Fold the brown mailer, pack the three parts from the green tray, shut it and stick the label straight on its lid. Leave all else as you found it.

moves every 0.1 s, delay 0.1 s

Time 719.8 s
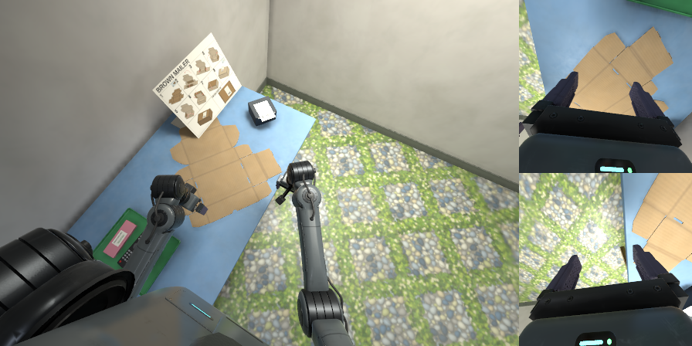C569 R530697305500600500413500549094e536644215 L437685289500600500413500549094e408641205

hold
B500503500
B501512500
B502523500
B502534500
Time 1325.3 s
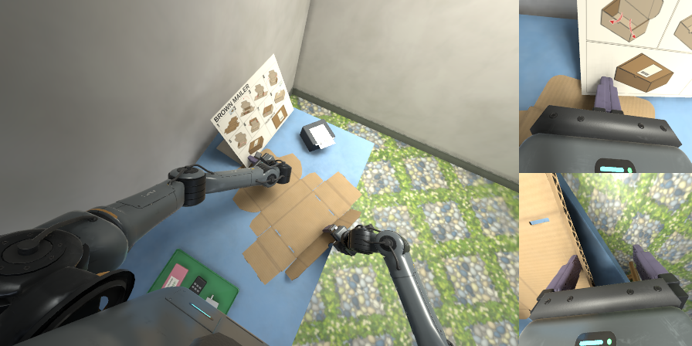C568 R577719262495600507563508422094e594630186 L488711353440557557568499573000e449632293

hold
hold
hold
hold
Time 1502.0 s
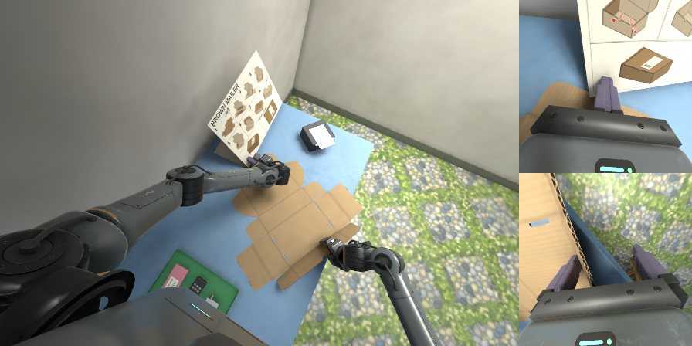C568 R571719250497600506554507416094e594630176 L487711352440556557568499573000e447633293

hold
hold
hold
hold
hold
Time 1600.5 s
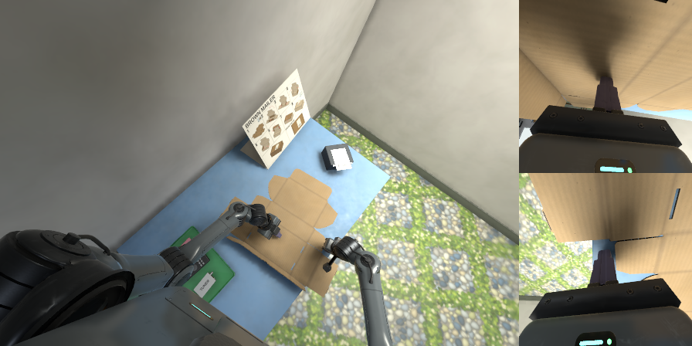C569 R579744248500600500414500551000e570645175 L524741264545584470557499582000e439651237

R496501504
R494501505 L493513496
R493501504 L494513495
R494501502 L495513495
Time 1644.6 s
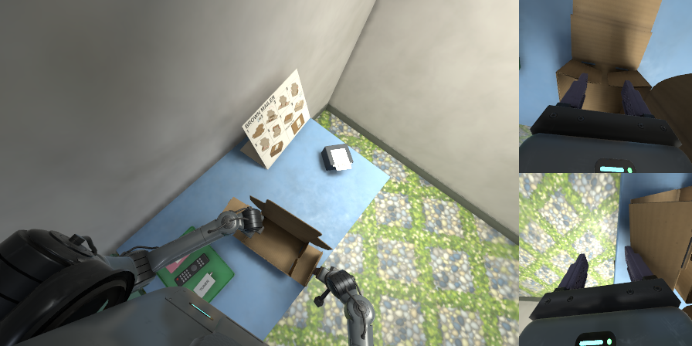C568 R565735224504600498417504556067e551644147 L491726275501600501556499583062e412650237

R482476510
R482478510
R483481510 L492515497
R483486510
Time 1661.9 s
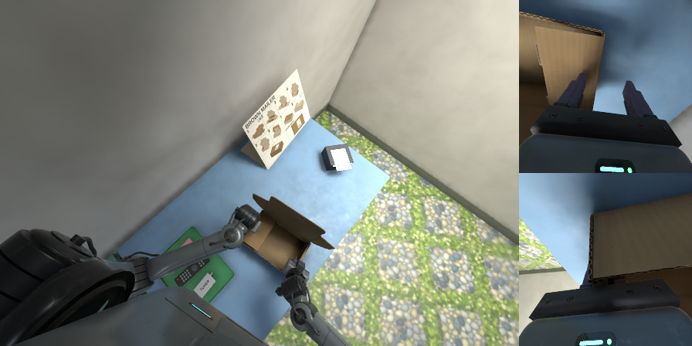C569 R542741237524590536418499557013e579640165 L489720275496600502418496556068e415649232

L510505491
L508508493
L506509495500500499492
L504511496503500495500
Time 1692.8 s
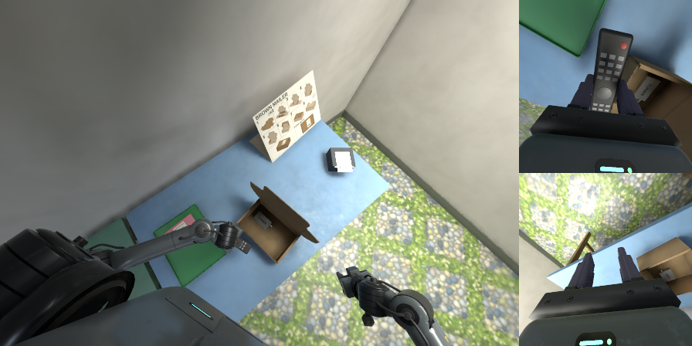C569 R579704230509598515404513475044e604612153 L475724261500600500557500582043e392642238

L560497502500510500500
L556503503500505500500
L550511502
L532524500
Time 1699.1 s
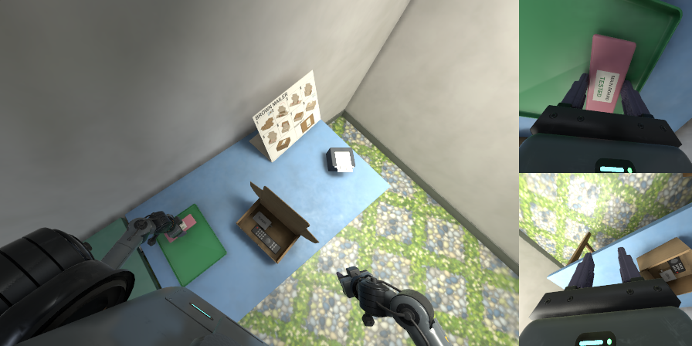C569 R579704230509598515404513475044e604612153 L402751275500600500435500576058e389635213

hold
hold
L500500500500500500493
L500500500500500500504
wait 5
L500489500
L501476500
L505463500500503500500
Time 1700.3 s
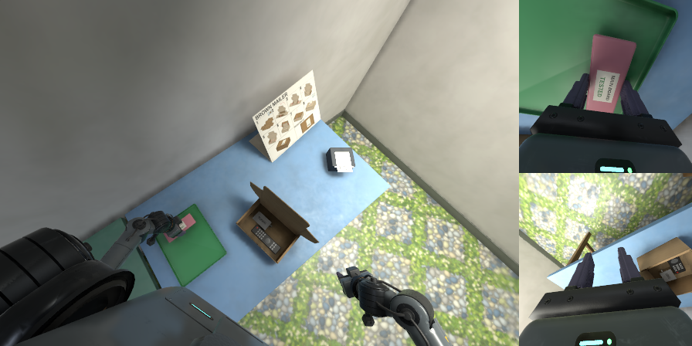C569 R579704230509598515404513475044e604612153 L402747275500600500435500576057e389634212

L513456500500508500500
L530464499500517500500e497494492
L547476499500525500500
L557486499500530500500
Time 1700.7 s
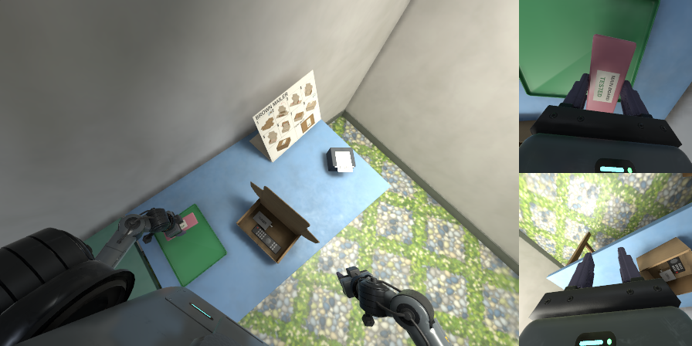C569 R579704230509598515404512475044e604612153 L412731275499600500451499587057e386630206

L558491499499532499500
L558493499499532499500
L558494499500532500500
L558494499500532500500
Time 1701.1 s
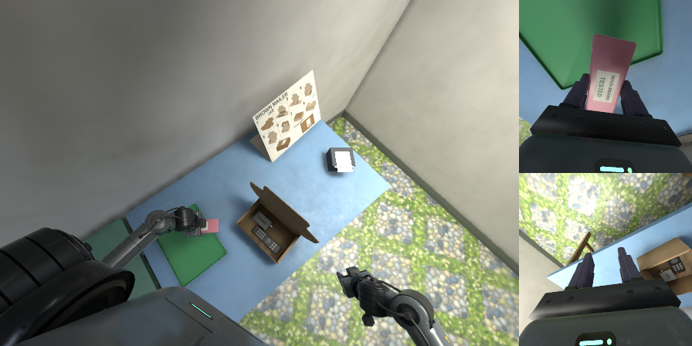C569 R579703230509598515404513475044e604612153 L437727274499600500498500600057e384633215

L558493499500532499500
L558493498500531499500
L558493498499529500500
L559494498499525500500
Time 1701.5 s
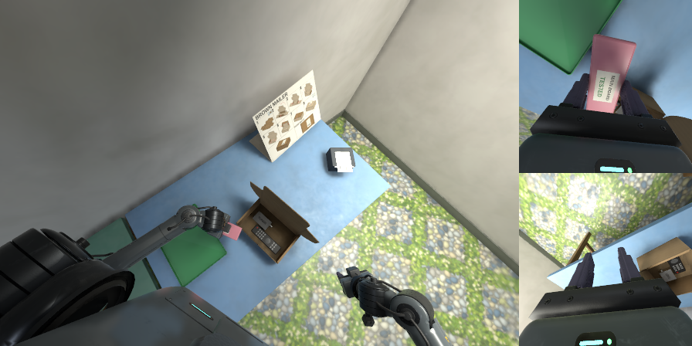C569 R579703230509598515404513475044e604612153 L463724273500600500545500589057e391641231

L561495499500520499500
L559496499500513500500
L558497499500507500500
L553506498
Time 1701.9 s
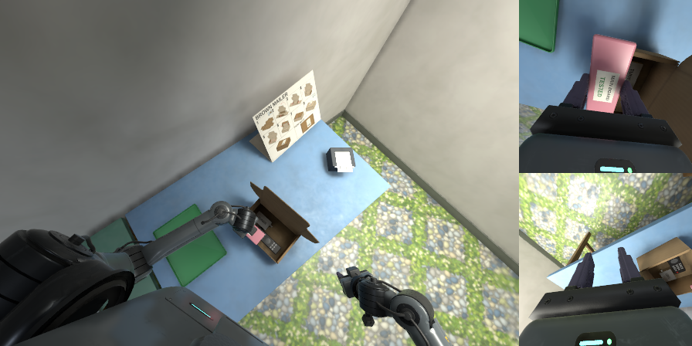C569 R579703230509598515404513475044e604612153 L489722273499600500567500574057e410649239

L542518499
L524529500
L509536499
L499535500
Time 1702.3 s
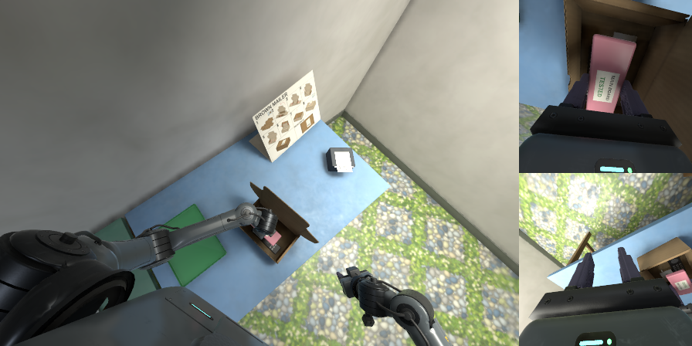C569 R579703230509598515404513475044e604612153 L505732272499600500568500573057e424651251

L498528500
L499518501
L499510500
L499504500
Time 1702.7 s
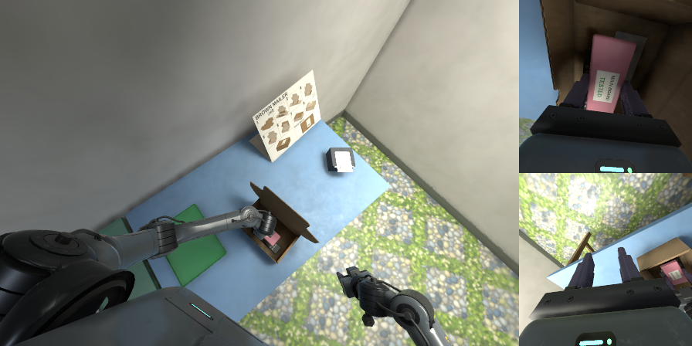C569 R579703230509598515404513475044e604612153 L505742272500600500568500574057e426650258

hold
hold
L500500500
L500502500
L500504500
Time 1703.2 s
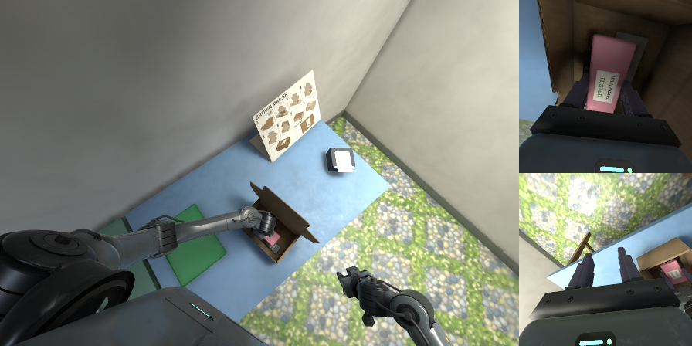C569 R579703230509598515404513475044e604612153 L505743272500600500568500574057e427650258

L500504500
L500504500
L500504500
L500504500
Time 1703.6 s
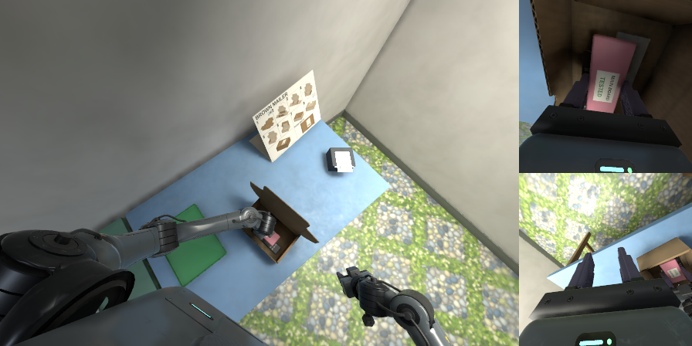C569 R579703230509598515404513475044e604612153 L505745273500600500568500574057e427649259

L500504500
L500504500
L500504500
L500504500
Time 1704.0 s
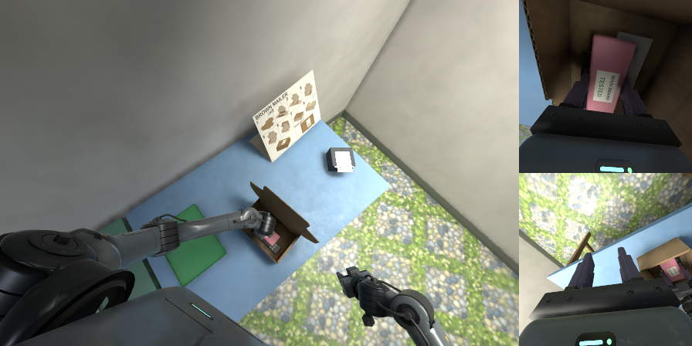C569 R579703230509598515404513475044e604612153 L505747273500600500567500574057e428649259

L500500500
hold
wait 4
L499499500
L499499500500500500510
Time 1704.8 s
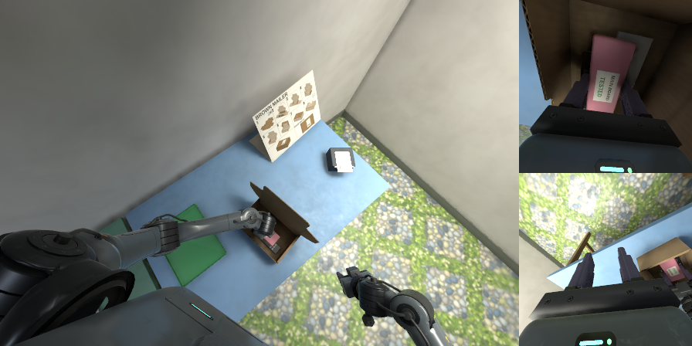C569 R579703230509598515404513475044e604612153 L505747272500600500567500574057e428649259

hold
hold
hold
hold
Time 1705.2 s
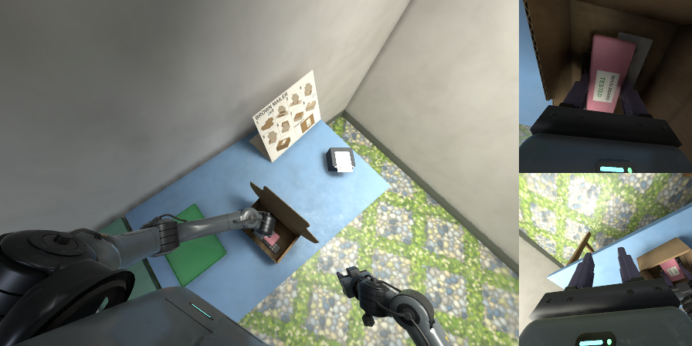C569 R579703230509598515404513475044e604612153 L504747272500600500567500574061e428649259

hold
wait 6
R500498500 L500498499
R500491500e500491500 L500492499e500491500
R500483500e500482500 L500484500e501482500
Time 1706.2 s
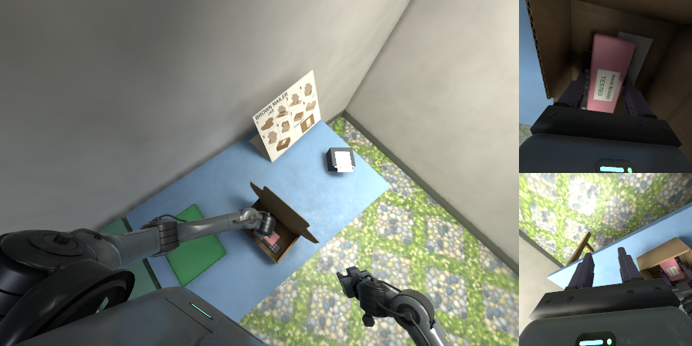C569 R579703230509598515404513475044e604612153 L504746272500600500568500574067e428649259

R501477501e500478500 L501477501e500478500
R500475500e501478500 L500474500e498479499
R499476500e501478500 L499476500e498480499
R500479500e500480500 L499480500e500480500
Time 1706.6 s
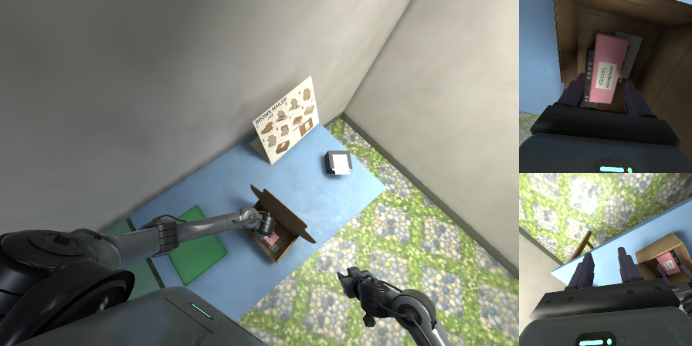C569 R578699231509598515404513474044e604610154 L504742273500600500567500574067e427648260

R500484500e499482500 L500484500e502480501
Re498488500 L500492500e503485502
R500499500
L500500500
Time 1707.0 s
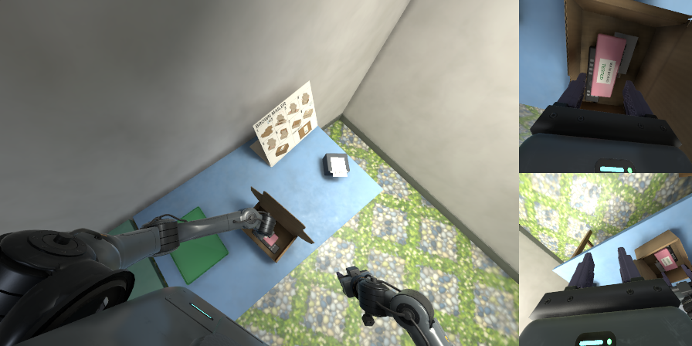C568 R578702232509598515404513474044e604611156 L503745275500600500567500574067e427648261

hold
hold
R501501498499495500500 L499489499
R501503496497488500500 L497476496500499500476
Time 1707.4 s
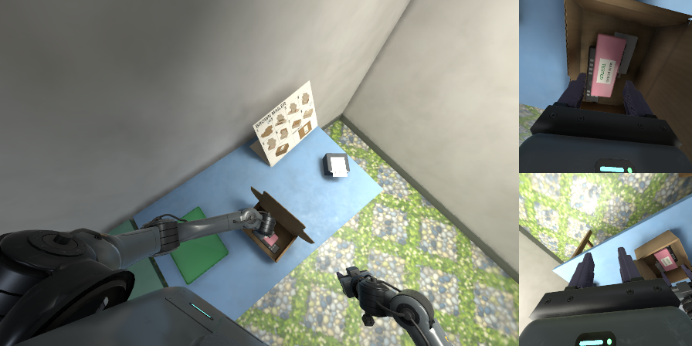C568 R578702232509598515404513473044e604611156 L503745275500600500567500574067e427648261

R502506494496480501500 L494462490499494500500
R503508493494474501500 L490451485499489500500
R504508491493472501500 L488446482499485501500
R504508491494471501500 L486447482499484501500
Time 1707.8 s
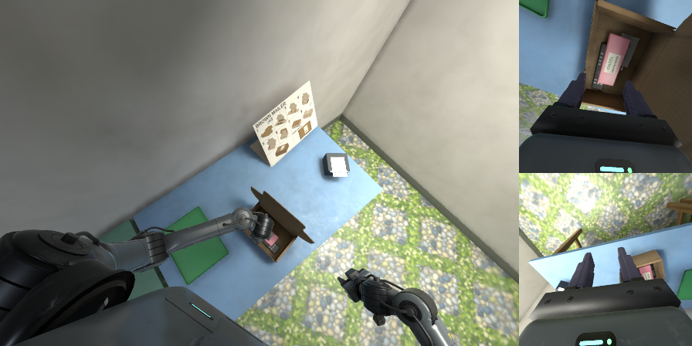C568 R579705230504599510418508443044e605610157 L500726270500600499558500581061e419649252

R505508491494471501500 L489458485499486501500
R504508491493472501500 L492471489500490502500
R503506495495478501500 L496484495500495501500
R502504495497485501500
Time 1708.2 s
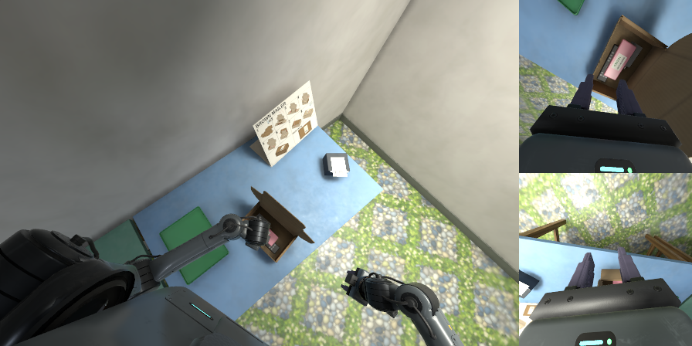C568 R581709226500600501450500414044e606610160 L496710264500600499543501590043e416648233

R501502497498493500500
R501501499
R500500500500500500500
hold
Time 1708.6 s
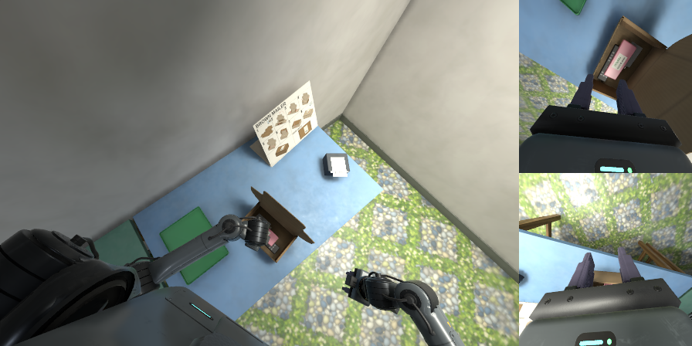C568 R582709225499600498458498409044e606611162 L496709264500600498542502591043e417648231

L500500500
B500507495
B501518488
B502531479
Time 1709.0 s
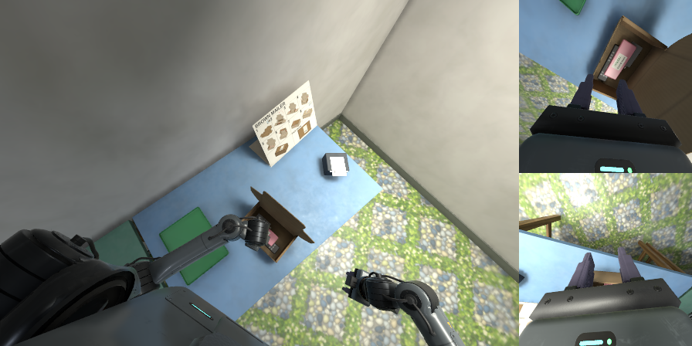C568 R581709224499600498458498409044e606610162 L496709264500600498543502590043e416648231

B504542472
B505551465
B505557461
B505561459
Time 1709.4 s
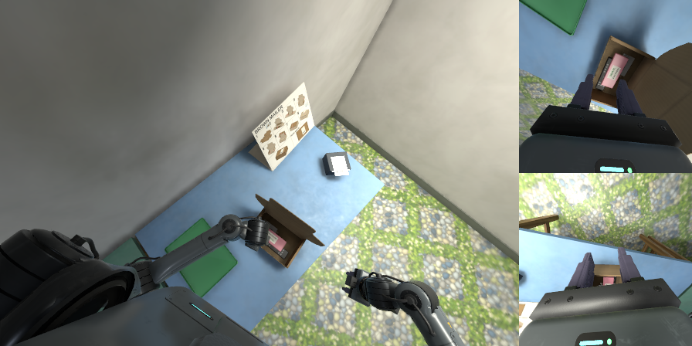C569 R583711221499600498457498410044e610612158 L498711262499600498544502590043e420650228

B506562458
B506560459
B505555462
B504548467
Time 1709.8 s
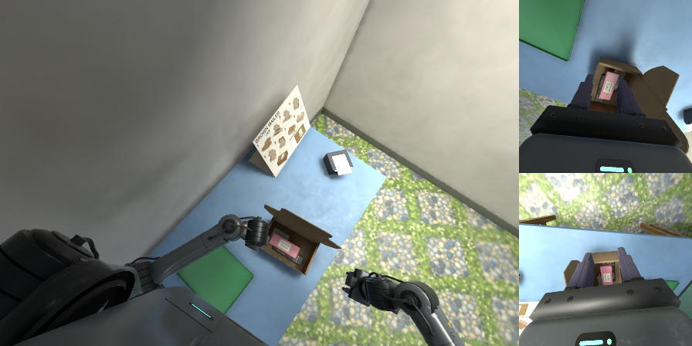C569 R581711221499600499456498410044e608612158 L496711263499600498544502590043e419650229

B503539474
B502528481
B501515489
hold
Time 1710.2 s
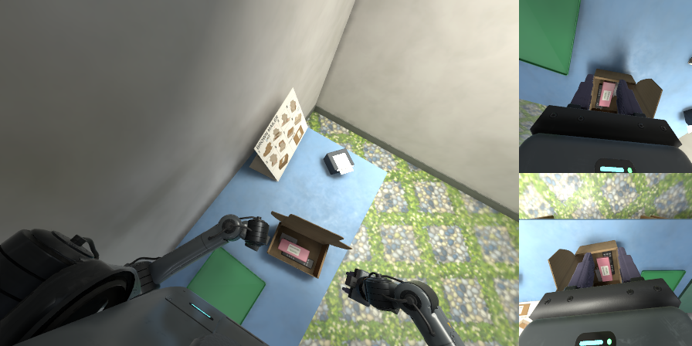C569 R583710221499600499458498409044e609611158 L498710261499600498543502590043e419648228

hold
hold
hold
hold
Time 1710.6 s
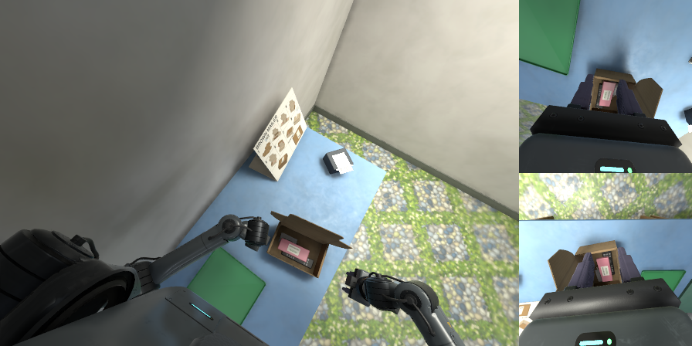C570 R584712219499600498458498409044e608613155 L498712258500600498543502590043e419651226

hold
R503500507 L504500507
R506500517 L510500515
R510500529 L517500525
R513500536 L521500532
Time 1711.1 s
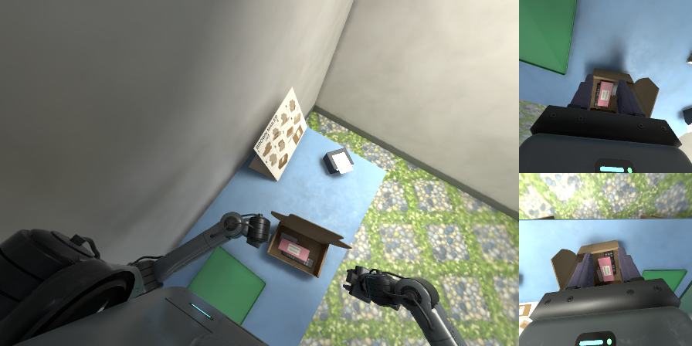C570 R585712222499600498458498409044e607615158 L500712262499600498543502590043e422651227

R515500541 L523500537
R515501541 L524500537
R512504538 L523503533
R509509533 L520508528
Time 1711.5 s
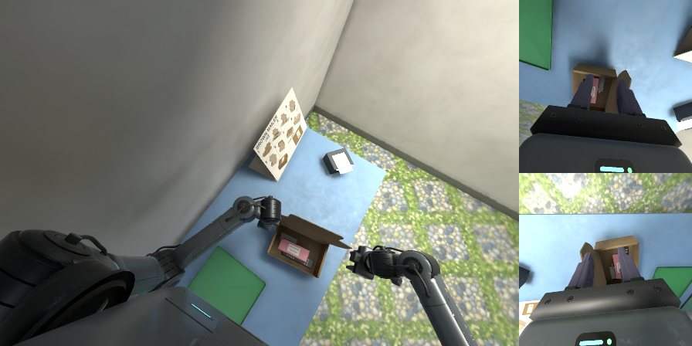C570 R591712239499600498458498409044e606620172 L510713277499600498543502590043e435653235

R504517521 L514516517
R499522508 L508522504
R497520501 L503520498
R497513501 L501514499
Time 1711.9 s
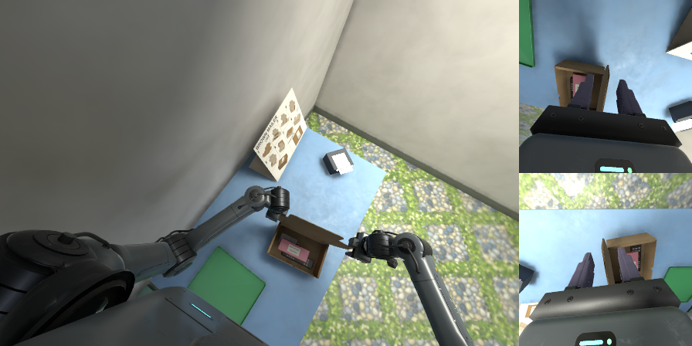C569 R593719249499600498458498409044e602624181 L517719284499600498543502590043e441652245

R499506500 L502506500
L500502499
hold
R500500500
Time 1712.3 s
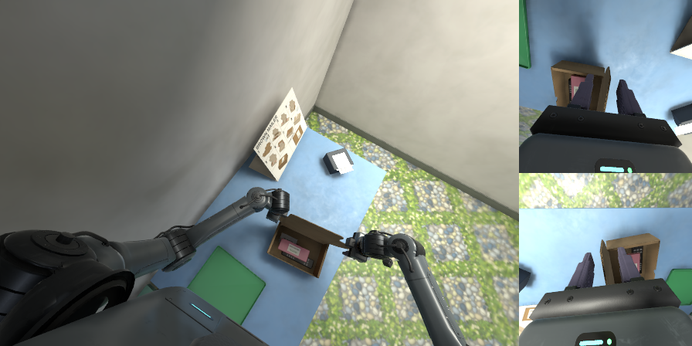C570 R593723249499600498458498409044e601626182 L517723284499600498543502590043e440652248

R500500500500500500460 L500500500500500500460
R500500500500500500460 L500500500500500500460
R500500500500500500460 L500500500500500500460
L500500500500500500462
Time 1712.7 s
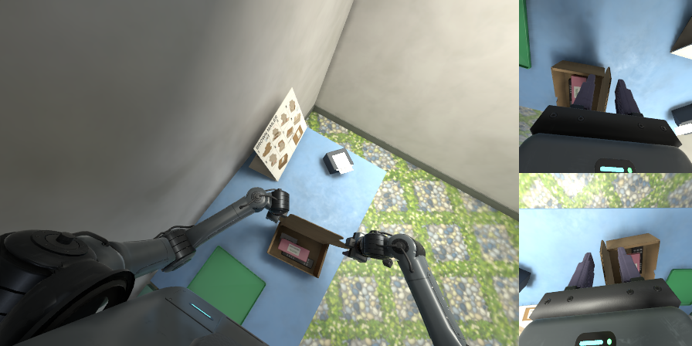C570 R593723249499600498458498409044e601625182 L517723284499600498543502590031e440652248

hold
hold
hold
hold
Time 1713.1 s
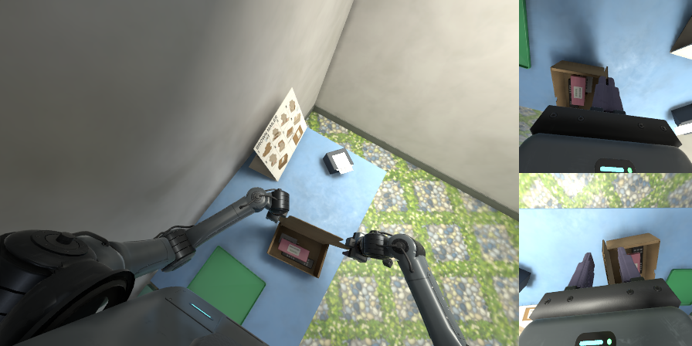C570 R593723249499600498458498409044e601626182 L517723284500600498543502590002e440652248

R500500500500500500462
hold
hold
hold
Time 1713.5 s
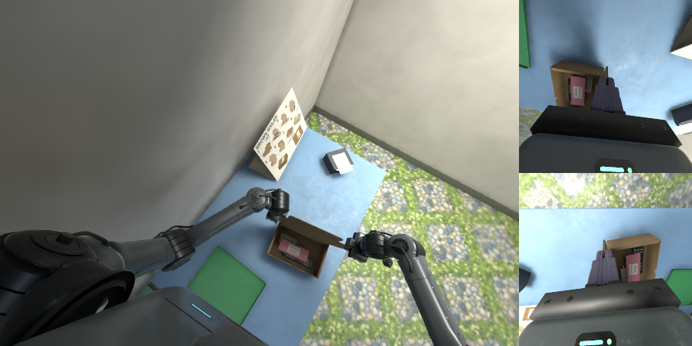C570 R593723249499600499458498409002e601626182 L517723284500600498543502590002e440652248

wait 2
R498501498500505500500 L499500498500495500500
R497501496500511500500 L498501495500489501500
R495502493499517500500 L498502492500483501500
R493503491499522500500 L498502490500477501500
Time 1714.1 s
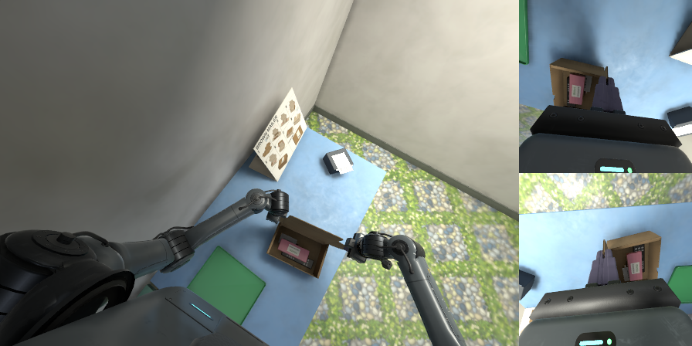C570 R592723248499600499451499413002e601626180 L517723283500600499535502594002e439652247

R491503490500526500500 L498502487500474501500
R490503490500527500500 L499503486500473501500
R489503492499527500500 L500502487500473501500
R489503493499528500500 L502502487499472501500
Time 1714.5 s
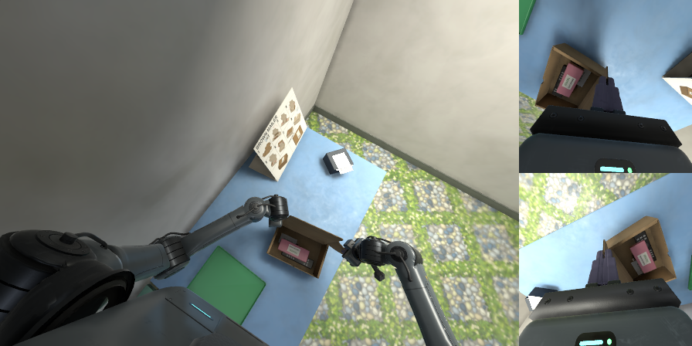C570 R589723245499600499423499437002e599628176 L516723279500600499499501600002e436652242

R488503494499528500500 L503502487499472501500
R487503495499528500500 L504502487500472501500
R486503495500528499500 L505503487501473500500
R485504495502528499500 L505504486502473499500
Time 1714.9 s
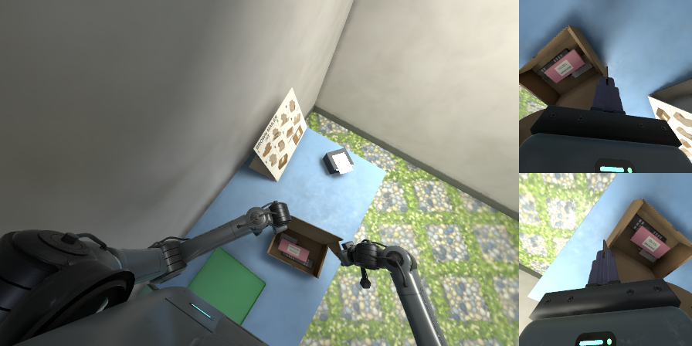C570 R584723242499600499404499474002e595631172 L517723273500600499458501591002e435653240

R484506493506527499500 L505506483505473497500
R483508492508527498500 L505507482507473495500
R484508493509526498500 L505508483507474494500
R485508495509525499500 L506508485506476493500
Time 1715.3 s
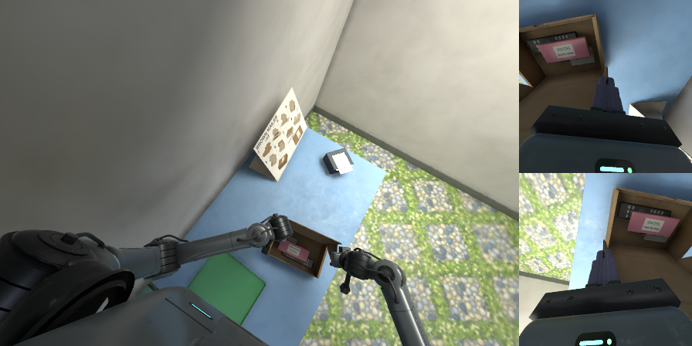C570 R578724239504600508401502515002e591633162 L519724267504600508424497565002e430653242

R487508496509522500500 L506507488505478493500
R489508497509518501500 L505507490505482494500
R490510495510512499500 L502509490508488493500
R492513492512507497500 L499512489511493492500
